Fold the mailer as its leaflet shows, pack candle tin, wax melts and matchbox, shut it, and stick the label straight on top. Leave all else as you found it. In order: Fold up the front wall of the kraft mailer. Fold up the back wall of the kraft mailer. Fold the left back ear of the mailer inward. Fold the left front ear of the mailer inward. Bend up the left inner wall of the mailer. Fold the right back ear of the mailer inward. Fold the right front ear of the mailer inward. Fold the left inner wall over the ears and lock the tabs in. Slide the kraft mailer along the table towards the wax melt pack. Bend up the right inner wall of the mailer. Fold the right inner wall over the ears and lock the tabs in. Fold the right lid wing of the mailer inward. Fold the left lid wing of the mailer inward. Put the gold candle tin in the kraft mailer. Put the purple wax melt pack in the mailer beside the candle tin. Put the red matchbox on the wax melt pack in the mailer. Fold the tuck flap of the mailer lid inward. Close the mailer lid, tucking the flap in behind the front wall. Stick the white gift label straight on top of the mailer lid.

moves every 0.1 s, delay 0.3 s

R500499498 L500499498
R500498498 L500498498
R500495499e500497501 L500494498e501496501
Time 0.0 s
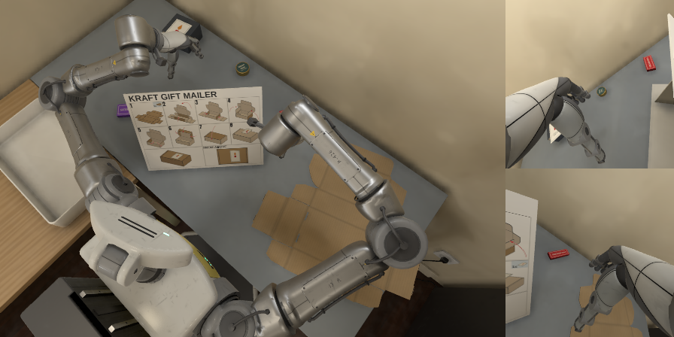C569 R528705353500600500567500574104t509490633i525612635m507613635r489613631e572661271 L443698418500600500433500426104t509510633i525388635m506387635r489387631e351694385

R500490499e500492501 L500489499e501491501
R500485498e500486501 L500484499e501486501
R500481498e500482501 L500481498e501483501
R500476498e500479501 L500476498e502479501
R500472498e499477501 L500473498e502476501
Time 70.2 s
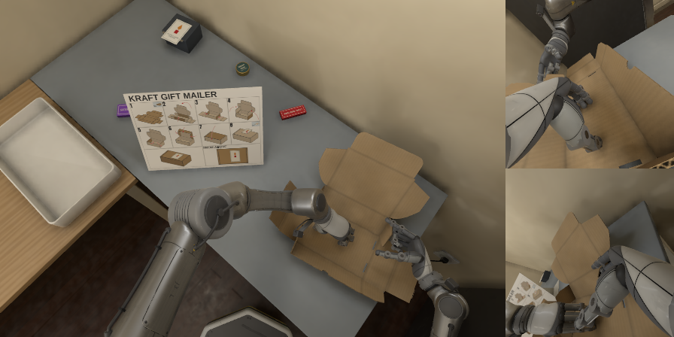C569 R597731283412510547547533582072t509491633i517611635m507547581r489544571e589715160 L560752288501600500409500542069t512492634i525407635m506407635r489406631e472649283

R487502479
R487504479
R492503487i498500500
R500499501
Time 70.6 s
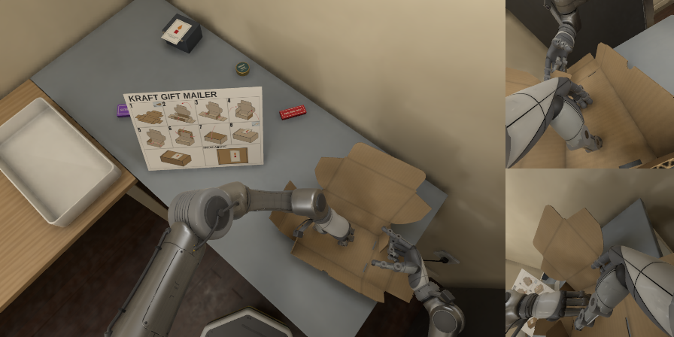C569 R593731275412510547547533582072t509491633i517611635m507547581r489544571e586718152 L560752288501600500409500542069t512492634i525407635m506407635r489406631e472649283

R506496512
R509495516
R508492515
R507488512i500501500
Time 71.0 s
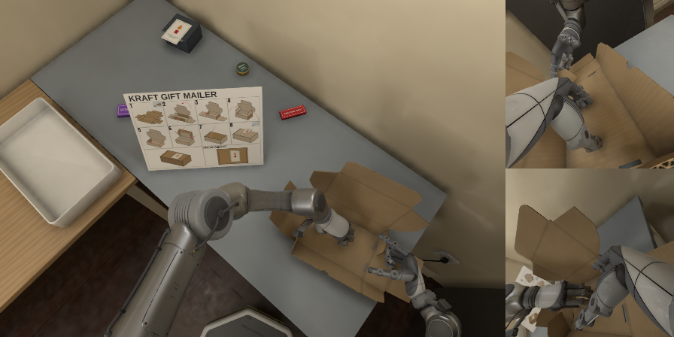C569 R591732272412510547547533582072t509491633i516611635m507547581r489544571e583719147 L560752288501600500409500542069t512492634i525407635m506407635r489406631e472650283

R511485500500500499500t501505501i501497501
R520486482501500497500t502509501i501493501
R524491468502500491500t502511500i501491500
R519496463504501482500t502510500i500493499
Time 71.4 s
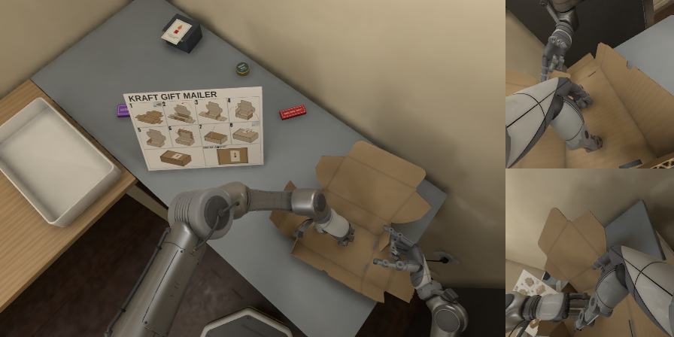C569 R594728277412510546547533582071t509491633i515610635m507547581r489544571e587717153 L560752288501600500409500542069t512492634i525407635m506407635r489406631e472649283

R511500465506501475500t501503500i500496499
R505503469507501471500t501504500i500500499
R502504471507500470500i500497500
R500505472507500471500t500504500m500500499
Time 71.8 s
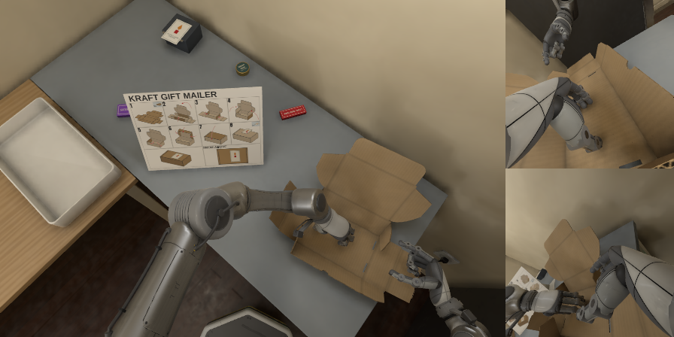C569 R602725267414520547551524582054t511503634i516599636m507547581r489544571e591716143 L560752288501600500409500542069t512492634i525407635m506408635r489406631e472649283

R500506472507501471500t501514500i501485500m500500497r500500498
R500506472507501471500t500501500i500498500m499500500r500500501
R499511473506501472500t500497500m500500501r500500501e479502469
R496520474506501474500e477501471
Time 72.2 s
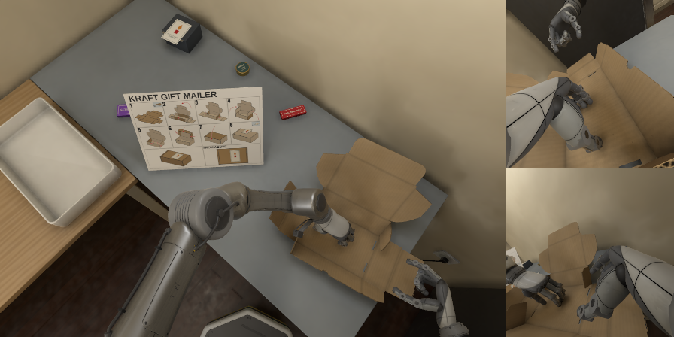C569 R605729253432551553556489582048t512507634i516596636m507547580r489544571e588717128 L560752288501600500409500542069t512492634i525407635m506408635r489406631e472650283

R493529480505500481500e480501476
R490537488502500490500e487500485
R491533496e494500494
R495517499500500500500e498500499
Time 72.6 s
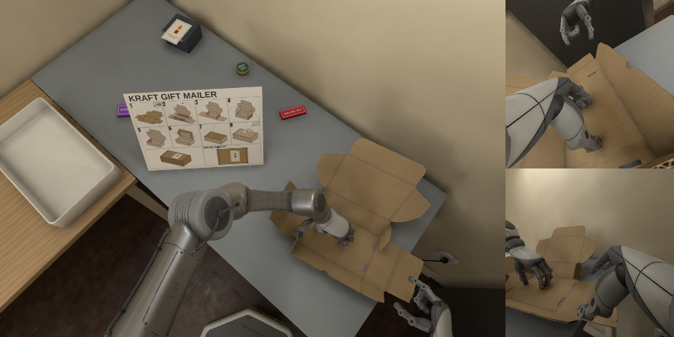C569 R605735242457568559547461579047t512508634i516594636m507547580r489544572e580717115 L560752288501600500409500542069t512492634i525407635m506408635r489406631e472650283

R498504500
hold
hold
R484500510
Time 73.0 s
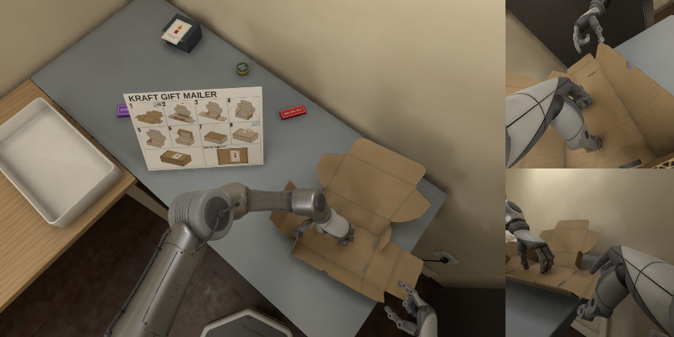C569 R603746240460569560545457579047t511507634i516594636m507547580r489544572e576717111 L560752288501600500409500542069t512492634i525407635m506408635r489406631e472650283

R470499519
R476495522
R493490520
R506487521
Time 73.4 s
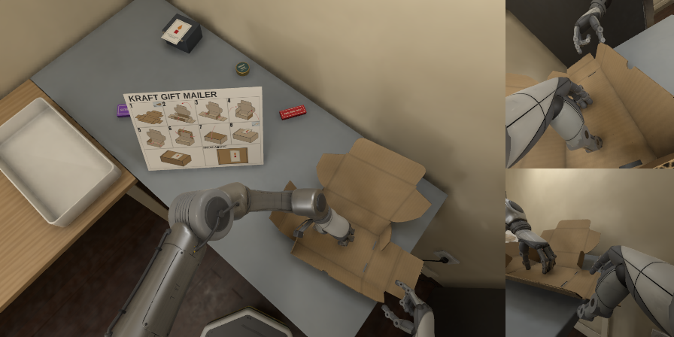C569 R599746242460569560545458579047t511507634i516594636m507547580r489544572e574718112 L560752287501600500409500542069t512493634i525407635m506408635r489406631e472650283

R509485523
R504484526
R497485527t500502500
R489487526
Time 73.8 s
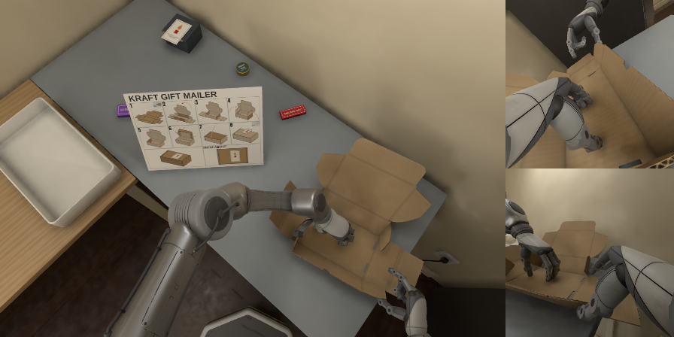C569 R597742250460569560545458579048t511506634i516594636m507547580r489544572e570722120 L560752288501600500409500542069t512492634i525407635m507407635r489406631e472650283

R483490524
R478494521t501503500e487504519
R474498518e493502511
R473503513e495502504
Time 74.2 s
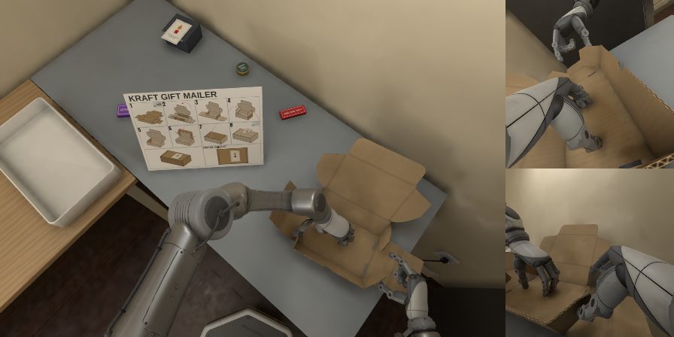C569 R595736261460569560545458579049t511506634i516594636m507547580r489544572e570723131 L560752288501600500409500542069t512492634i525407635m507408635r489406631e472650283

R473507508e493502500
R475511503e493501496
R478512500e495500494
R483512498e497500493
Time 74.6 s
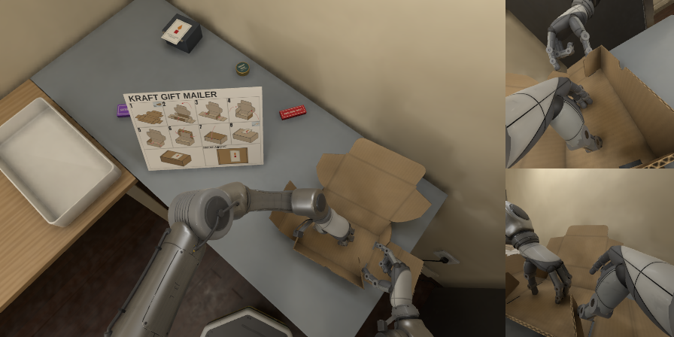C569 R586736267460570560545458579046t512508634i516594636m507547580r489544572e566724136 L560752288501600500409500542069t512492634i525407635m507408635r489406631e472650283

R488510497t500499500e498500494
R493507497t500498500e498500496
Re500500498
R505496502t500498500
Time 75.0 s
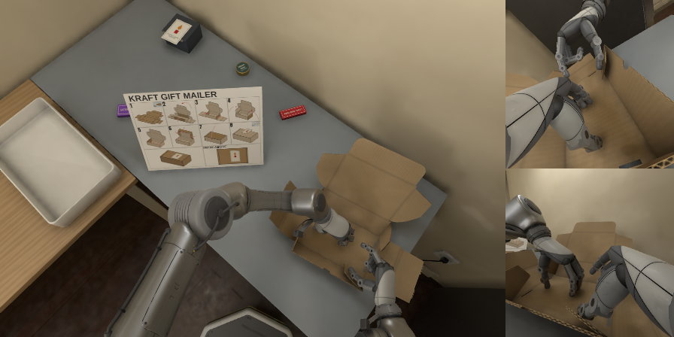C569 R577740267460570560545458579045t512509634i516594636m507547580r489544572e564725134 L560752288501600500409500542069t512492634i525407635m507407635r489406631e472650283

R514489504
R523484503t500498500
R530484498
R533488492
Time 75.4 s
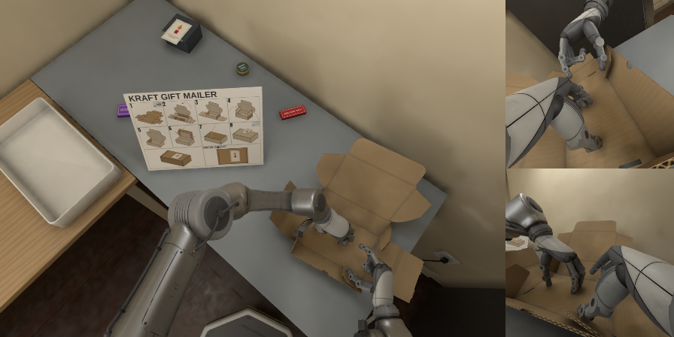C569 R577741267460569560545458579046t512508634i516594636m507547580r489544572e564725133 L560752288501600500409500542069t512492634i525407635m507407635r489406631e472650283

R533493486t500498500i500502500
R529490484500500501500t499495500i500506500
R525484484501499503500t499492500i500509500
R514484488503496511500t499490500i500510500
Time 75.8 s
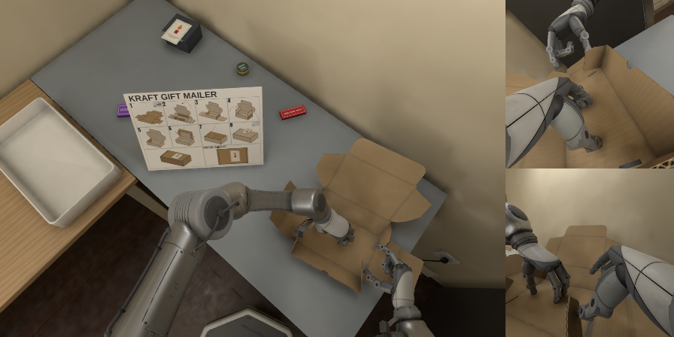C569 R589735266460570560545458579048t511507634i516594636m507547580r489544572e575722132 L560752288501600500409500542069t512492634i525407635m507407635r489406631e472649283

R503487491504494520500t498489500i500509500
R496490494505492525500t499491499i500508499
R493493495505492526500i500505499e552464493
R494496495505493524500e535475499
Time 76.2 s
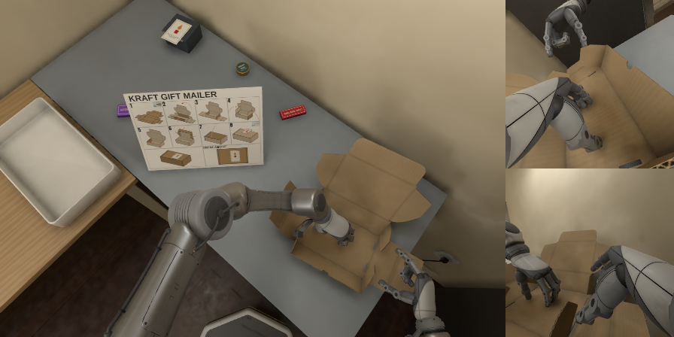C569 R597730260454566560546459579060t510499634i516604636m507547580r489544572e588716125 L560752288501600500409500542069t512492634i525407635m507407635r489406631e472650283

R493496496504493523500e504499505
R491494497505492523500e481517510
R489493497506492524500
R491494498505494519500
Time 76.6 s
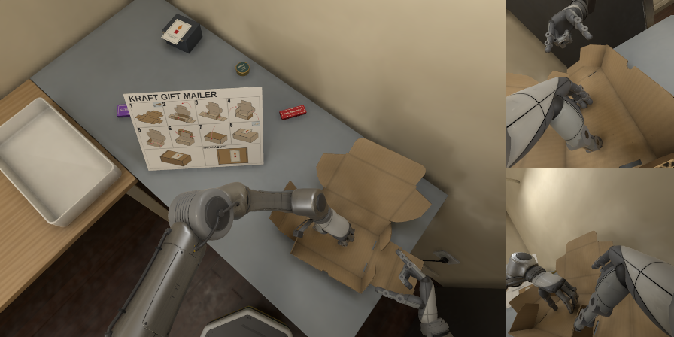C569 R594726257427538557550472582073t509490633i516612634m507547580r489544572e606704122 L560752288501600500409500542069t512492634i525407635m507408635r489406631e472650283

R495497499502496510500
hold
hold
R497502502500500500500t500501500i500499500
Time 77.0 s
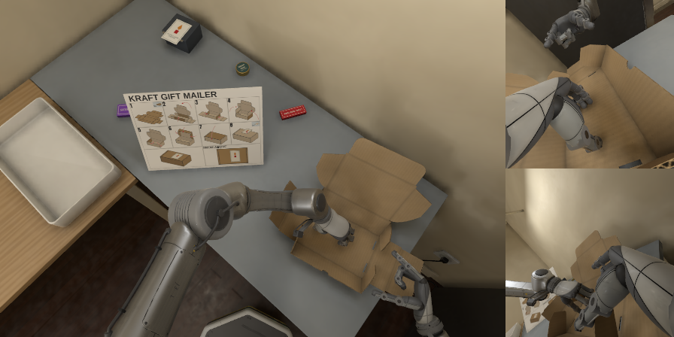C569 R590723256416513552550480585073t509490633i516612634m507547580r489544572e597711125 L560752288501600500409500542069t512492634i525407635m507408635r489406631e472650283

R487512509t500500501i500499500
R478521516i500501500
R484522517t500499500i500501500
R497516514
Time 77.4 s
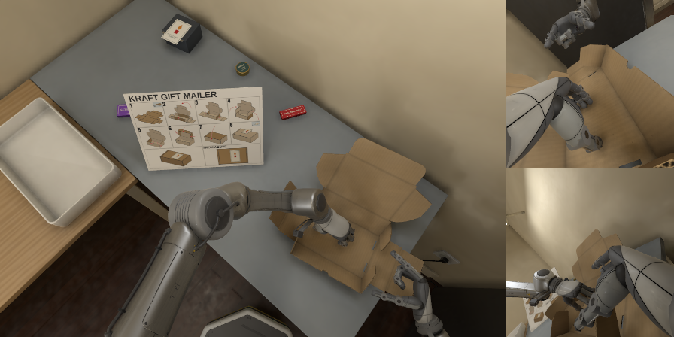C569 R590723256415510551549481585072t509491633i516611635m507547580r489544572e596712126 L560752288501600500409500542069t512492634i525407635m507408635r489406631e472650283

R505510511
R506505510
R506501512501500499500
R507500514
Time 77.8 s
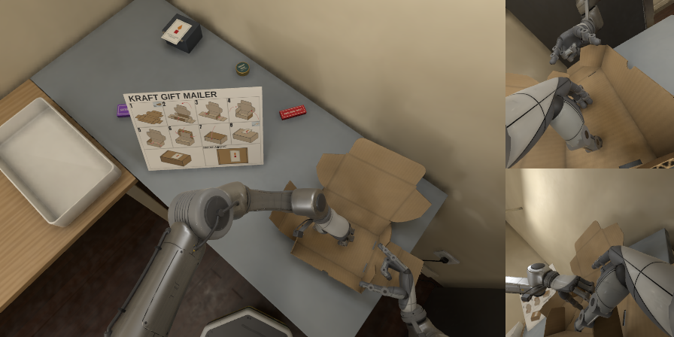C569 R585731262415510551549481585074t509490633i516612634m507547580r489544572e591716133 L560752288501600500409500542069t512492634i525407635m507408635r489406631e472650283

R508501515501500499500
R509502515
R508503515
R508505515
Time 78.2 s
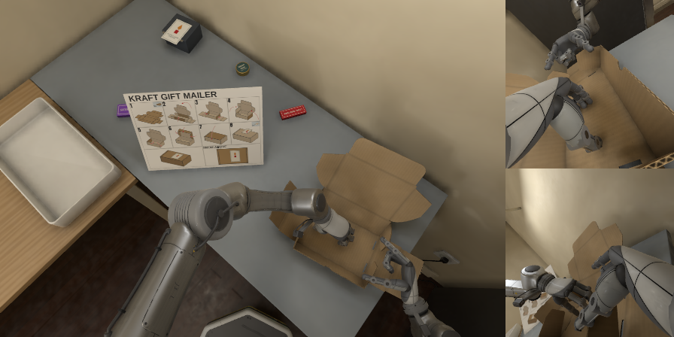C569 R587731267414510551548481585073t509491633i516612634m507547580r489544572e591716139 L560752288501600500409501542069t512492634i525407635m507408635r489406631e472650283

R508506515
R507507514499501500500
R505508509495501503500e508494510
R502508505491500505500
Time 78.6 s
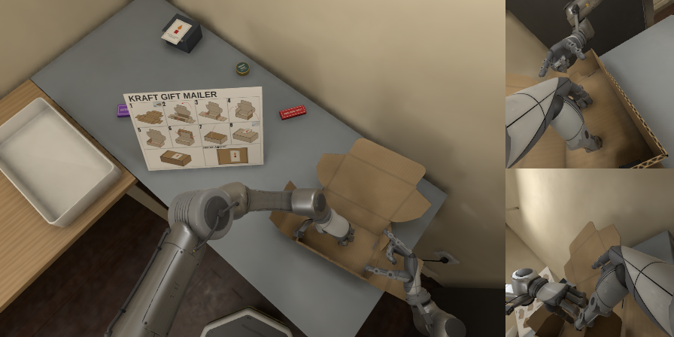C569 R591733274414510551548480585073t509491633i516612634m507547580r489544572e592715147 L560752288501600500409500542069t512492634i525407635m507408635r489406631e472650283

R501508501491500505500
R501506500493500503500t500503501i500498501
R500504498t500505502
R498503495t501510502i499493502m500500498r500500498
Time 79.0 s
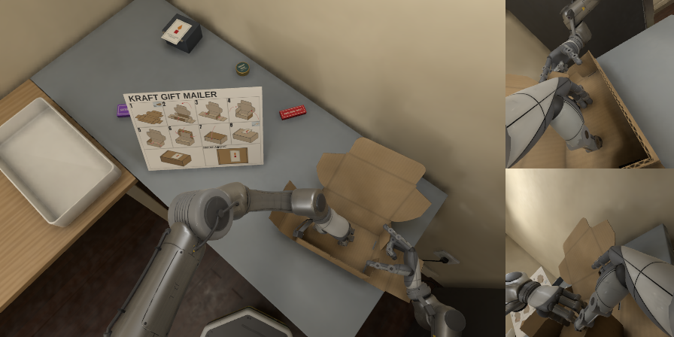C569 R593736277414510550549491586073t509490633i516612634m507547580r489544572e595713151 L560752288501600500409500542069t512492634i525407635m506407635r489406631e472650283

R497502495t500516502i498486503m500500496r500500497
R497502496t500516502i498485503r500500497
R497502497t499511501m500500497r500500497
R498502497t499505499i499494500m500500497r500500497
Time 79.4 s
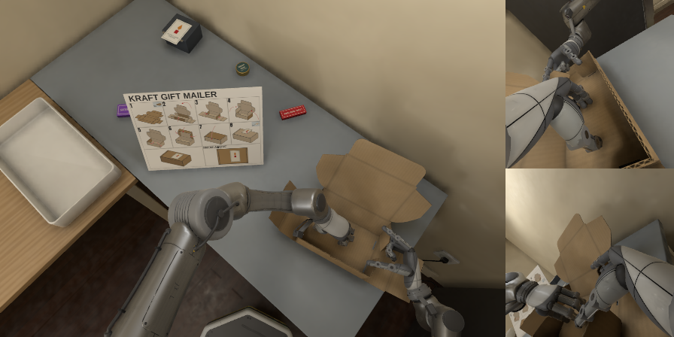C569 R593736276414511550550495587068t509494634i519610635m507547580r489544571e598712149 L560752288501600500409500542069t512492634i525407635m506407635r489406631e472650283

R498502497t498503499i498497500m500500497r500500497
R498502497t498502499i498498500m500500497r500500497
R497503497t498502499i498497500m500500497r500501497
R497503497t498501499m500500497r500501497
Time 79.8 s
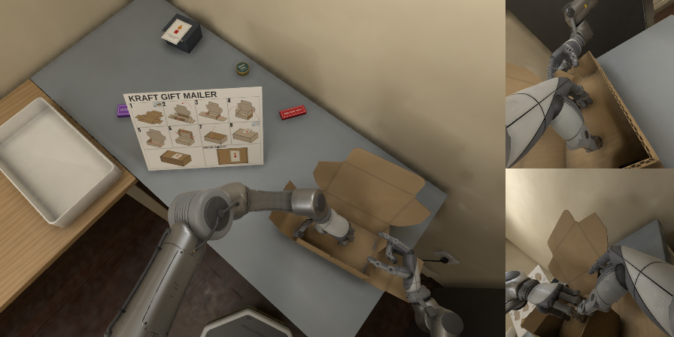C569 R592737275414511550550495587043t512512636i518594638m507547575r489544567e597712148 L560752288501600500409500542069t512492634i525407635m507407635r489406631e472650283

R497503497499500501500t498500499i499496499m500500497r500501497
R496504496t498501498i499495498m500500497
R496504496498500501500t498501499i499495498m500501497r500501498
R496505495497500502500t498501499i499495499
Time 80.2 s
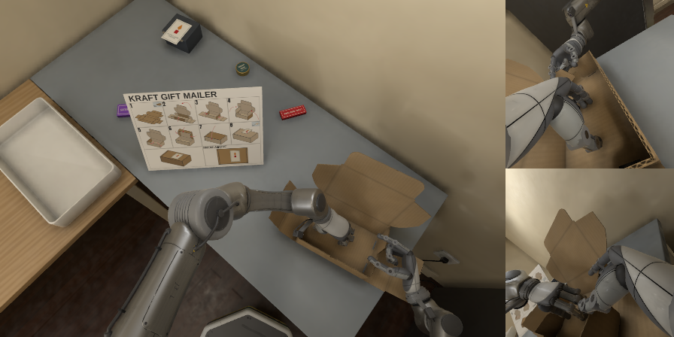C569 R592737274414511550550495587035t513518635i517591638m507548571r489545563e597712147 L560752288501600500409500542069t512492634i525407635m507407635r489406631e472650283

R496506495495500503500t499502498i500494499r500502499
R496507495494500504500t499500498i500496499
R497506496495500503500t498497499i499499499
R497505498498500502500t498494500i499502500
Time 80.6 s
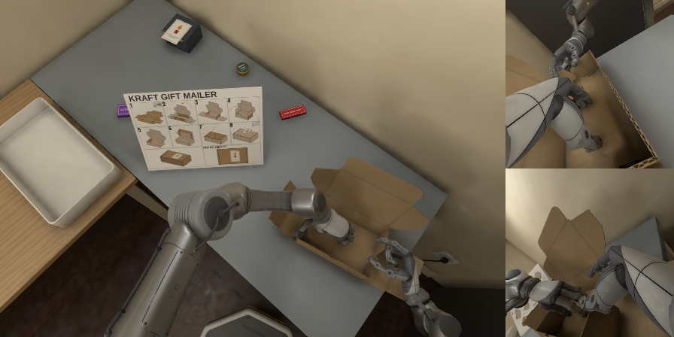C569 R591737273414511550550499587026t514524634i518583637m507548568r489546560e598712145 L560752288501600500409500542069t512492634i525407635m506407635r489406631e472650283

Rt497493500i498504500
Rt498493500
Rt498493500
Rt498494500i499504500
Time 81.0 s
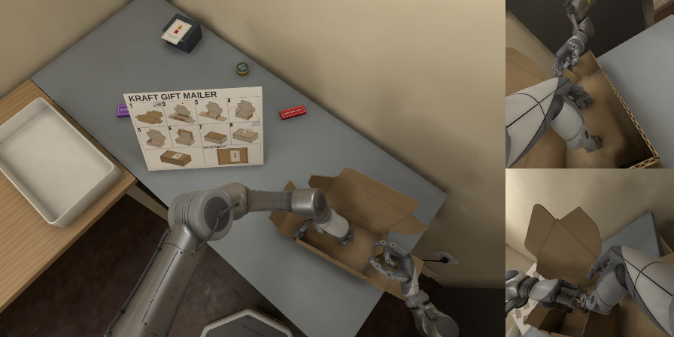C569 R590738272413511549550504587020t515528632i518579636m507548568r489547560e600710143 L560752288501600500409500542069t512492634i525407635m506407635r489406631e472650283

Rt498494500 L497505500
Rt498494501i499504500 L497483499
Rt498493501 L496457497t500501500i500499500m500498500r500499500
L497437497t500502500i501498500m500498500r500498500
Rt498495500i498504500 L495433497t500501500i501500500m500500499r500501500
Rt498495500 L488435502499501500500m500501500r500501500
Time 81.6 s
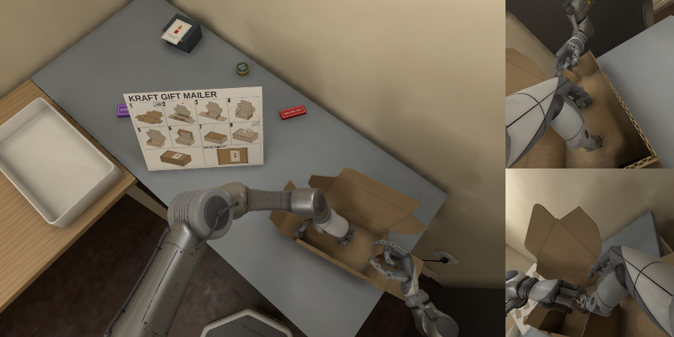C569 R590738272413511549550504587022t515526631i518580636m507548568r489547560e600710143 L559752288500600500409500542068t512491634i524406635m506407635r489406631e471648284

Rt498495500 L477442509498502498500t500499500
Rt498494501 L460460520497503496500e457473507
L444478530496503495500e444494508
L436491535496503495500
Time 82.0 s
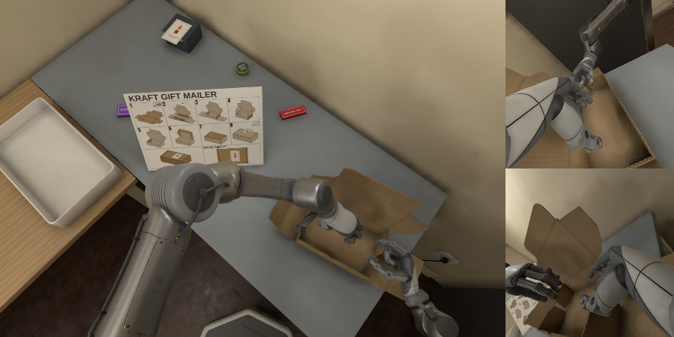C569 R590738272413511549549504587024t515525632i518582636m507548568r489547560e600710143 L557725287501600501409500542070t512493634i525406635m507406635r489406631e466624288

L434495537496503494500
Rt498495500 L435500537495504493500
Rt498495500 L437503537494503491500
L443514535492502488500
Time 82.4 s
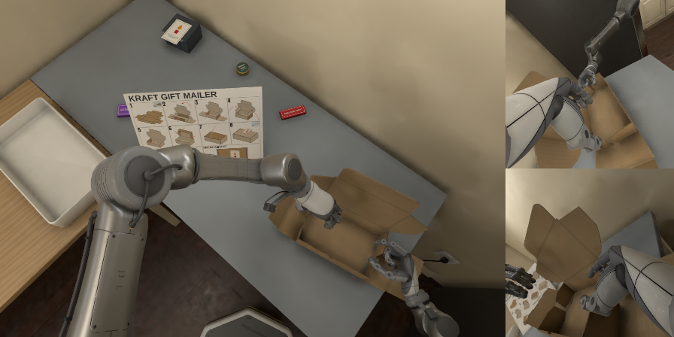C569 R590738272413511549549505587025t514524632i518582636m507548568r489547560e600710143 L538713297507600497411508545069t512492634i525406635m507406635r489406631e445618291

L450526532491502484500
L463538526491501484500
L475545518492500487500
L488548508495500492500e520554493
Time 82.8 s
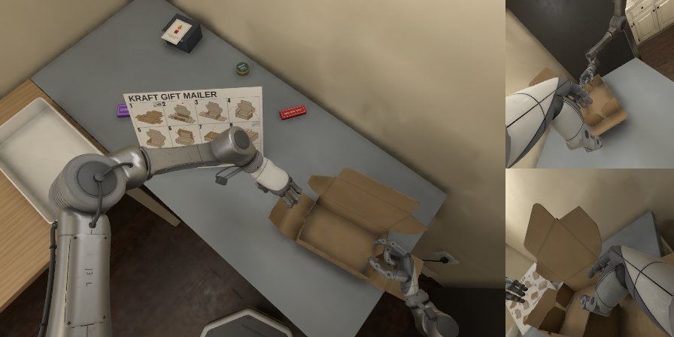C569 R590738272413511549550505587024t515525632i518582636m507548568r489547560e600710143 L516714310518598490415520548069t512492634i525406635m507406635r489406631e424628289

L498545501
L502529498
hold
hold
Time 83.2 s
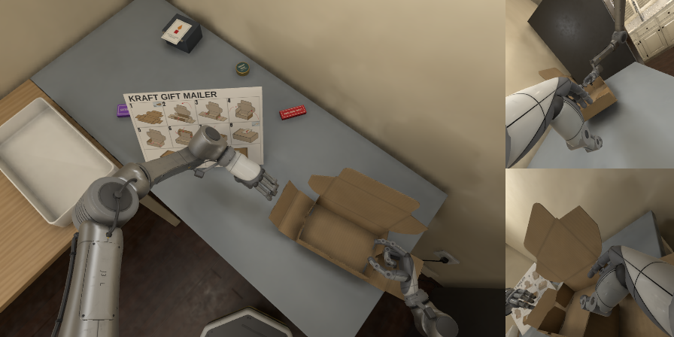C569 R590738272413511549550505587024t514524632i518582636m507548568r489547560e600710143 L503729319537590478422543545069t512492634i525406635m507406635r489406631e424651286

hold
L508502495498499497500t500498500i500503500m500502500r500502500
L517502490497499494500t501495500i500505500m500505500r500505500
L526493484496500494500t500499500i500501500m500501500r500505500
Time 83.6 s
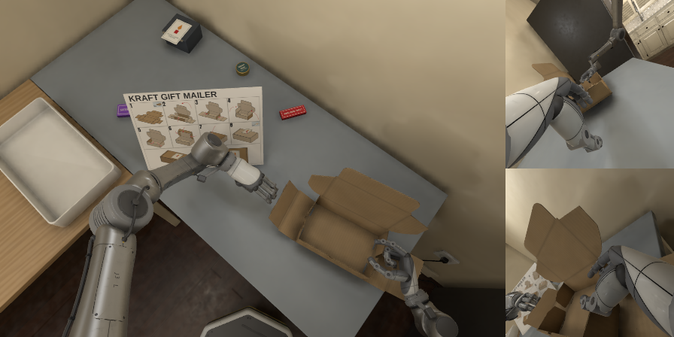C569 R590738272413511549550505587024t514525632i518582636m507548568r489547560e600710143 L503739319538590478422544545069t512492634i525406635m507406635r489406631e428658285

L532480481497500495500t500492500i499505500m500502500r500506500
L539475477498500496500t501481498i499510499m500505499
L542478474498500496500t501479497i499512499m500506499r500504500
L540484475498500497500t502474495i499516498m500510499e512495503
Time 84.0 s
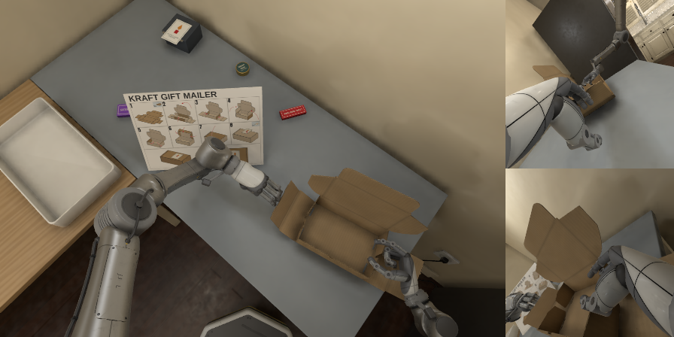C569 R590738272413511549549505587024t514524632i518582636m507548567r489547560e600710143 L509738316544586475425550543063t512489634i525410635m507410635r489410631e429660284

L535489479t498509501i501497501m500501501
L531494481501500500500t497516503
L529498482502500502500m500495502
R499505497499500501500 L529502482502500503500m500497501
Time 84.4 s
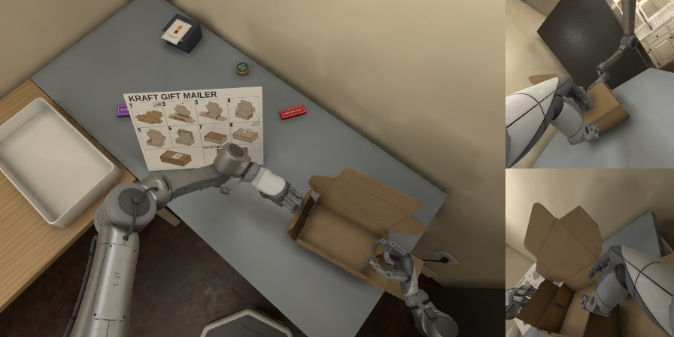C569 R590738272413511549549505587025t514524632i518582636m507548568r489547560e600710143 L525730306548583472428555541031t516467631i524423634m507417634r489415631e431656286

R498506496497500502500 L528505483503500504500i500497500m500499500
R498506496496500503500 L521510487504500507500
R498506496497500503500 L513513491505500509500t500499500i500499500m500501500r500501500
R498507497497500503500 L507515495506500510500m500499500
